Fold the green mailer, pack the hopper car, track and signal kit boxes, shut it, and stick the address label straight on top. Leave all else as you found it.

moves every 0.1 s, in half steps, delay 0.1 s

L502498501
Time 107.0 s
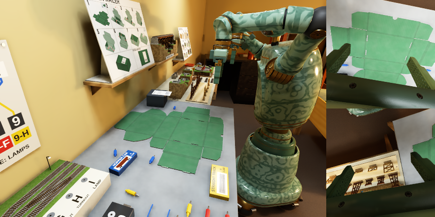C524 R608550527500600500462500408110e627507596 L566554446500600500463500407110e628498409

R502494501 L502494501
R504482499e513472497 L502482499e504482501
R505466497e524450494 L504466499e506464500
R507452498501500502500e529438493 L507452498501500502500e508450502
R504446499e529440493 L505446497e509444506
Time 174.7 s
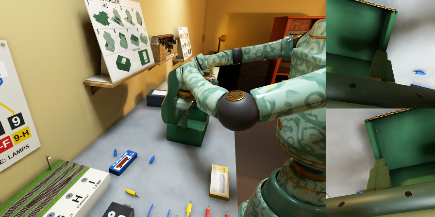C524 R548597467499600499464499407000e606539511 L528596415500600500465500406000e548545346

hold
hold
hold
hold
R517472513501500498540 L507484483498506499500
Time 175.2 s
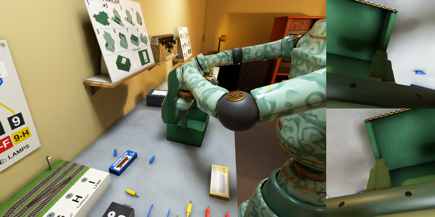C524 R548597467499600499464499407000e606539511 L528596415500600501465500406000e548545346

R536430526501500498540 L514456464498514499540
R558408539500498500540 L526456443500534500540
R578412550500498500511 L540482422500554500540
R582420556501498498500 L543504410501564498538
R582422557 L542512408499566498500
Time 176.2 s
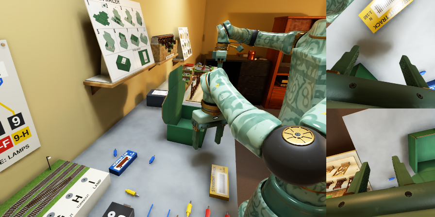C524 R580560490499600499466499406044e636516534 L544594378499600501405500469078e557546310

L528514427498566499500
L525512438499566498500
L522510450499560498500
L514504471498538499500
hold
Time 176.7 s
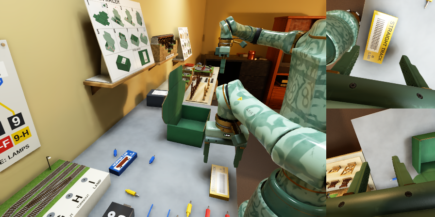C524 R583557492500600499467500406044e641514535 L551597361500600500403500526078e570544293

L501500498
L498500499500500500500
hold
hold
L502500501
hold
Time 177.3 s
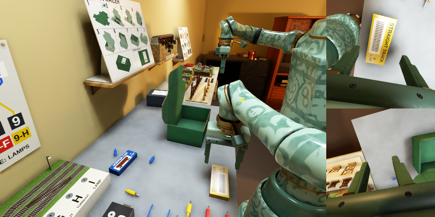C524 R584557492501600500467500406044e641514535 L551597361500600500404500528078e570544291

R502500501
R504500501
hold
hold
hold
L502528499
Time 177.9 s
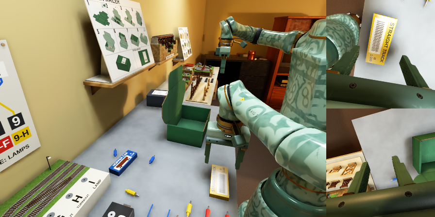C524 R584557493501600500467500406044e641514535 L551597361500600500404500528078e570544292

L504556499
L504566499e517538505
L504562501
L504550501
L502536501
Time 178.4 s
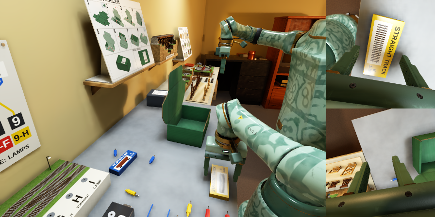C524 R584557493501600500467500406044e641514535 L552611361500600500404500528078e573551292

L500518500
hold
hold
L500498500500500500466
hold
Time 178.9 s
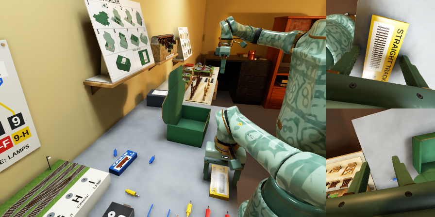C524 R584557493501600500467500406044e641514535 L552615361500600500404500528078e574553293

hold
hold
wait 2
L501454519
L501412542
L500406568
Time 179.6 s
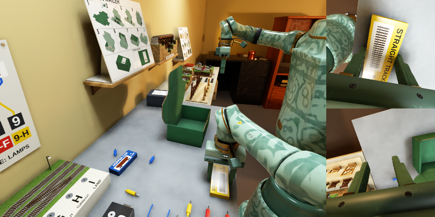C524 R584557492501600500467500406044e641514535 L552611362500600500404500528054e573552294

L500420593500502500500
L496430607500504500500
L492438612500504500500
L486450612500504500500
L477460614
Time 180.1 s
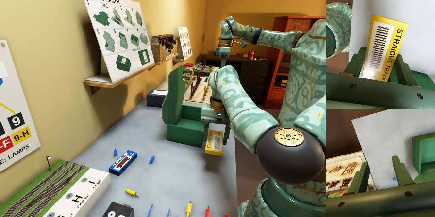C524 R584557493501600500467500406044e641514535 L551591386500600500405500530054e555548315

L467472613502502501500e471492614
L461484614502504501500
L464498610
L472506604501502502500
L484512597501502502500
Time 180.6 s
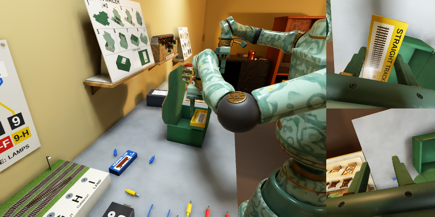C524 R584557493501600500467500406044e641514535 L542585416501600499406501533054e547544346

L493518587504504501500e523518585
L498520574504504501500e526522573
R501498498 L502520561
L503512536501502502500
hold
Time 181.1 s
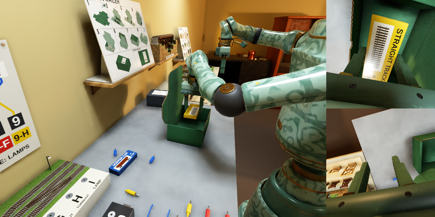C524 R584557493501600500467500406044e641514535 L540589438501600500406501535054e552547369

hold
hold
hold
L500500500
L502516499
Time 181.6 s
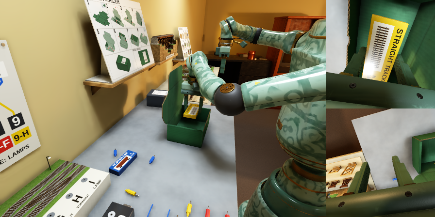C524 R584557493501600500467500406044e641514535 L540590440500600500407500536054e553547370

L505542497
L505564497
L502570499
L502568499
L502562501
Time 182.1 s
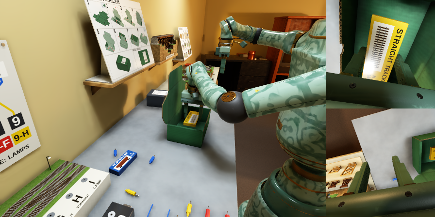C524 R584557493501600500467500406044e641514535 L540602440500600500407500536054e556554370

L502552501
L501536498
L501520498500500500514
hold
hold
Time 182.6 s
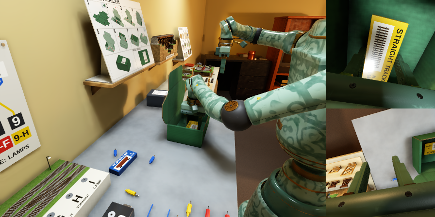C524 R584557493501600500467500406044e641514535 L540614440500600500407500536061e560560370

hold
hold
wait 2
L500448500
L500400494
L496388468500498500500
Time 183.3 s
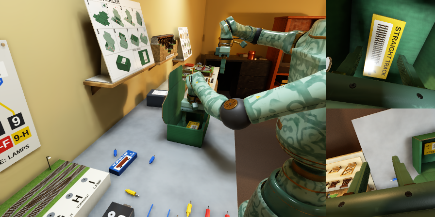C524 R584557493501600499467500406044e641514535 L540607440500600500407500536068e559559370

L493412436500496500512
L488442406500496500500
L488468385499496498500e477488392
L488484377499494498500e490496385
L486492376499494498500e499494382
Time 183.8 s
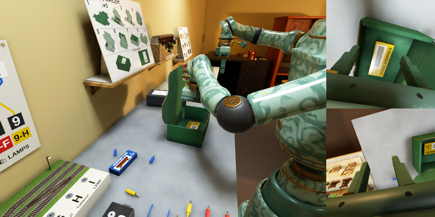C524 R584557492501600499467500406044e641514535 L538590418500600501405499533080e550550351

L486494376498494499500e509492384
L485496374498494499500e519492385
L482498375499494498500e527492391
L478502374499494498500e537492394
L475506377498494499500
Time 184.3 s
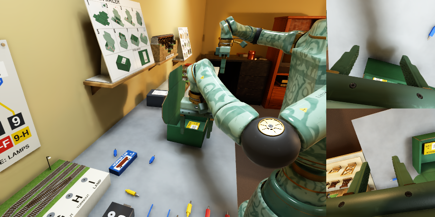C524 R584557493501600499467500406044e641514535 L534589386500600501404500527080e553548320

L473508379498494499500
L472510381499494498500
L470510380498494499500
L472512382498494499500
L472512382498494499500
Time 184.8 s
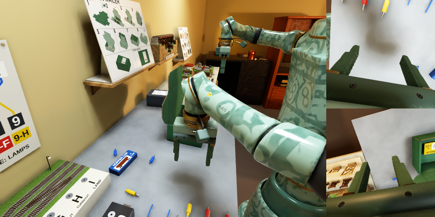C524 R584557492501600499467500406044e641514535 L526591354500600500402500522080e566544297

L473512387500494500500
L474510391500494500500
L478510399500494500500
L478510405498494501500
L479510411498494501500
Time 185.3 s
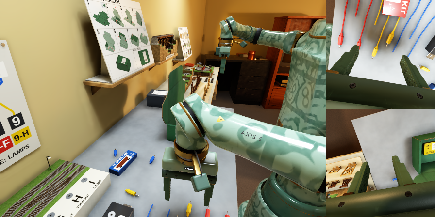C524 R584557492501600499467500406044e641514535 L519594325501600501401500517080e577537284

L481510416500494500500
L482508421500494500500
L484508427500494500500
L484506436499494502500
L486506444498494501500
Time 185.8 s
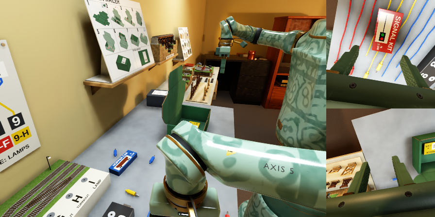C524 R584557492501600500467500406044e641514535 L514597304500600501401500511080e581533280

L492502467498496499500
hold
hold
hold
hold
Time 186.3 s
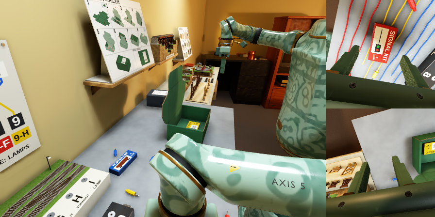C524 R584557493501600500467500406044e641514535 L512597298500600500400500509080e581533280

L501500498
L500514500
L499540504
L498560508
L498566506
L499558504
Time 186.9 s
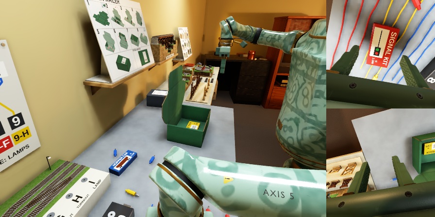C524 R584557492501600500467500406044e641514535 L512605299501600500400501509080e580537281

L501544502
L502526501
hold
hold
hold
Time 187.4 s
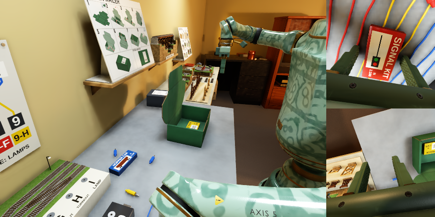C524 R584557492501600500467500406044e641514535 L512615299500600500400500509080e579542283

L501500498500500500466
hold
hold
hold
hold
hold
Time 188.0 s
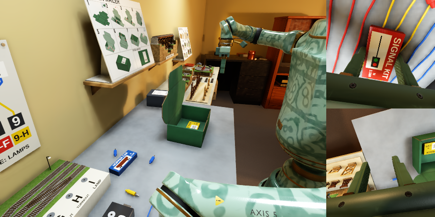C524 R584557492501600500467500406044e641514535 L512615299500600500400500509053e579542283

L504460524500500500490
L509428552500502500500
L516432585500504500500
L523462608500506500500
L523478620500506500500
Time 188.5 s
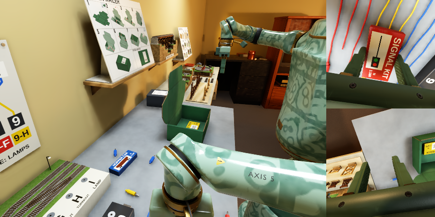C524 R584557493501600500467500406044e641514535 L514604312500600500401500511053e579538282

L521480620502506501500
L523480622502506501500
L525480623500506500500
L523482620501506498500
L523480620502506499500e456530563
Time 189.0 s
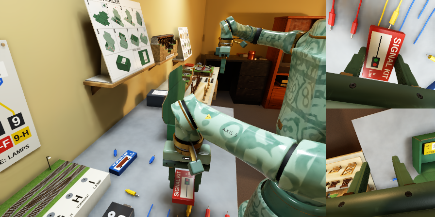C524 R584557492501600500467500406044e641514535 L521599344500600499401500516053e571544291

L526478619502506501500
L528474619500506500500
L528472618500506500500
L528470618502506501500
L528468618502506501500
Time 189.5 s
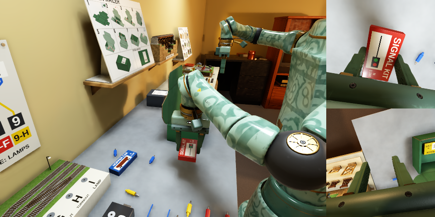C524 R584557493501600500467500406044e641514535 L527593376500600500402500522053e559549309

L528468618500506500500e459492597
L527474613500506500500e469494599
L528480611502508501500e476492597
L524486602502506501500e485494593
L523494598502506501500
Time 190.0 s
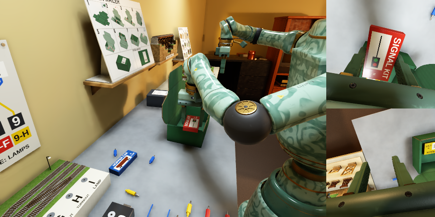C524 R584557493501600500467500406044e641514535 L534586406500600500404500527053e549546335

L520502595502506501500
L518508588502506501500
L514510578502506501500
L514512572502506501500
L513512566502506501500e521512566
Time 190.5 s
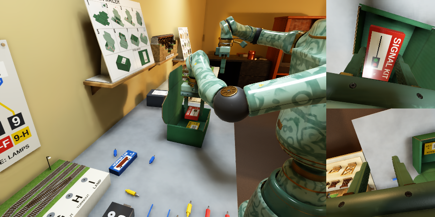C524 R584557493501600500467500406044e641514535 L539588430501600500405501533053e549546358

L510510556502506501500e522512556
L506506533
L501504511
hold
L501500498500500500500
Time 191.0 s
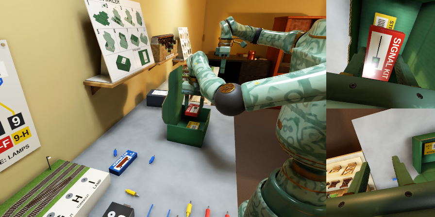C524 R584557493501600500467500406044e641514535 L540590440500600500407500536053e553547370

L501504498
L501532498
L501564498
L501578498
L501574498
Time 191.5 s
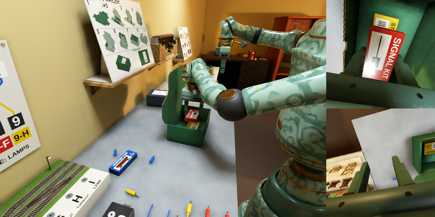C524 R584557493501600500467500406044e641514535 L540599440501600500407501535053e555552370

L502558499
L502540501500500500515
L500520500
hold
hold
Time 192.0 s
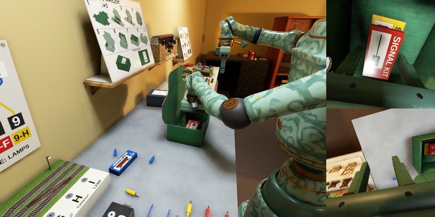C524 R584557493501600500467500406044e641514535 L540610440501600500407501536068e559558370

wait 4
L502498499
hold
hold
hold
L501448498
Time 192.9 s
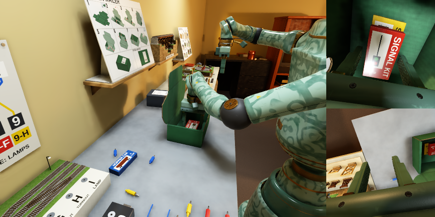C524 R584557493501600500467500406044e641514535 L540610439501600500406501535068e559558370

L499400489
L499396456
L503420420500502500497
L498448394500502500500
L488464383e480484391
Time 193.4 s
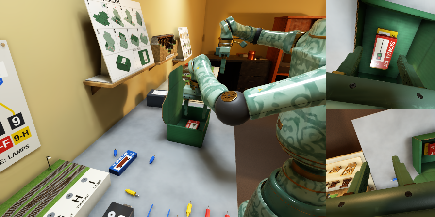C524 R584557493501600499467500406044e641514535 L541590428499600501407499536065e551550360

L468466390499502498500
L445458398499504498500
L427452412
L415448423498502499500
L409448430498502499500e494468469
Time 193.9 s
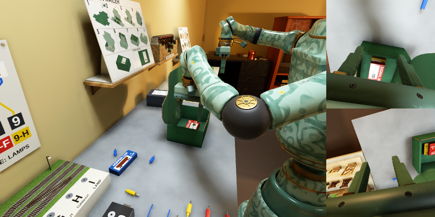C524 R584557492501600499467500406044e641514535 L528580401500600501408500538065e548543335

L406450433498504499500e495472482
L408456436e494474492
L409460440
L413466445499502502500
L416470450498504501500
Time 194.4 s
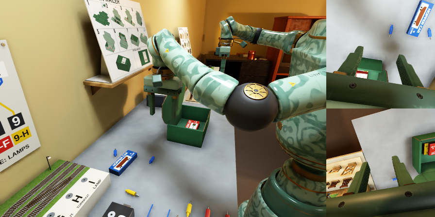C524 R584557492501600500467500406044e641514535 L503568384501600501408500540065e546535331

L425476457
L431476463499502502500e492468529
L439480467499502502500e491466533
L448482471
L469490483
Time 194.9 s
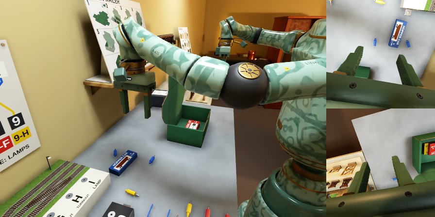C524 R584557492501600500467500406044e641514535 L484561374501600501410501543065e544527338

hold
hold
hold
R502500501 L500502500
R500508500e499510502 L500508500500502500500e498510499
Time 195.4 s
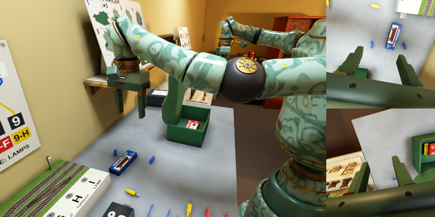C524 R584557492501600500467500406044e641514535 L482561372500600500410500543065e543525341

R500520500e497516503 L500520500e495522496
R500534500e496524505 L498536499e492538492
R500544500e496532505 L498548499e489546487
R500552500e496538507 L500554500e490550485
R500542500e496536507 L500542500e489542487
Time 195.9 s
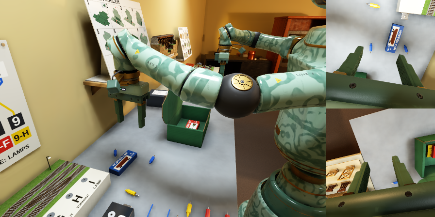C524 R584566493501600500467500406044e641519536 L481570372500600500410500543065e542533339

R502536501e494534507 L502536501e489538489
R502534501e495532505 L501534498e489536487
R501536498e494532507 L500534500e489534489
R501534498e492534506 L500534500e489534489
R502534501e494534507 L500532500e489532487
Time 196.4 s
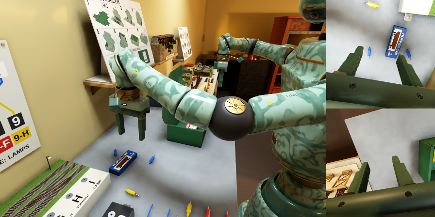C524 R583576493501600500467500406044e640528538 L481580373500600500410500543065e539544335

R502536501e494536507 L502536499e487534486
R500534500e492534506 L501534498e489534487
R500534500501500498500e492534506 L500534500e489532487
R502534499e494534507 L500532500e489530487
R502534499e496536507 L502532501e489530487
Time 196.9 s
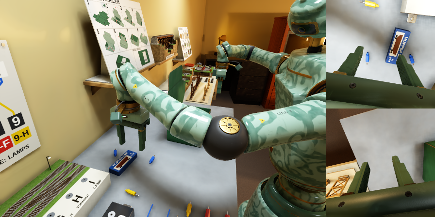C524 R583586493501600500467500406044e638538539 L481590373500600500410500543065e537553331

R502532501e496536507 L502530499e490528485
R502530501e498534508 L502528499e490526485
R502524499499500502500e496530507 L502520499e488520484
Re498520506 Le491510487
R502500499 L502498499
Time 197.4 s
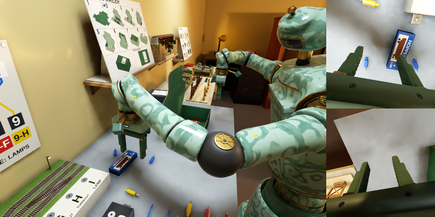C524 R584594493500600500467500406044e637547541 L481597373500600500410500543065e534560327

hold
hold
L500504500500500500500
hold
L481508507
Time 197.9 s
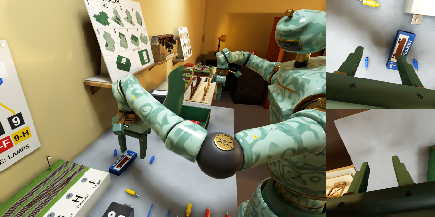C524 R584593492500600499467500406044e637548541 L481597372500600500410500543065e534560326

L457520520499498502500
L443534526
L444540524
L460548516
L483558508
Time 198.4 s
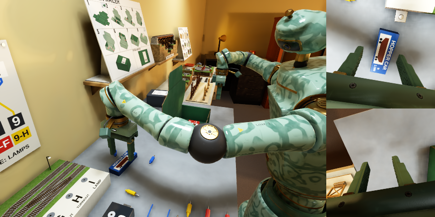C524 R584593493500600500467500406044e637548541 L470604377500600500410500543065e531562340

L496556501
L500540500
L500520500
hold
hold
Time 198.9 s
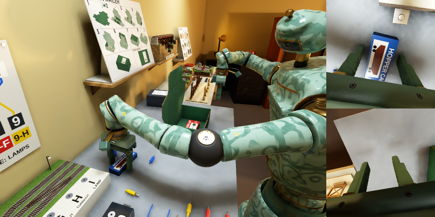C524 R584593492500600499467500406044e637548541 L468615378500600500410500543065e531568343

L501500498500500500466
hold
L502500501
hold
hold
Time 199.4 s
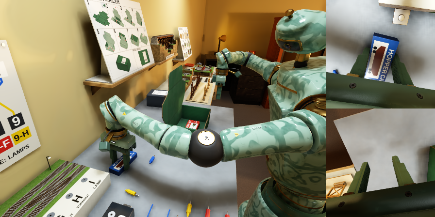C524 R584593492500600499467500406044e637548541 L468615378500600500410500543041e531568343

hold
L519452497
L541408495
L569400492500498500500
L595418493501498498500
L610440499501498498500
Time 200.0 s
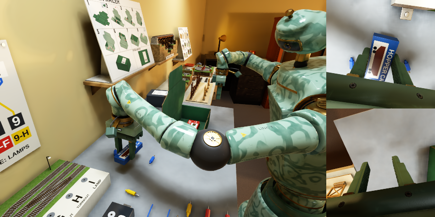C524 R584593492500600499467500406044e637548541 L476600377498600500409498542041e532563333

L620452510
L621466527501498496500
L622474539
L622484548499498496500
L620488553499496496500
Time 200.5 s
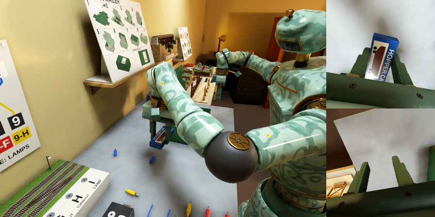C524 R584593492500600499467500406044e637548541 L507589382498600500409498541041e536554319

L611492563
L601494577501498498500
L581498592502498499500
L559500605
L533502606501498498500
